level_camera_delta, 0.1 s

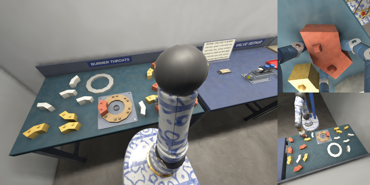R 168 618 369, 0 100 0, -87 0 -50, 59, tips 0 -36 147, 33 19 147, -33 19 146. Base. Camera 654, 0 78 62, 100 0 0

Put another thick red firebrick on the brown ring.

R500500500500500500489t500506499i491495498m508495499 B500500500
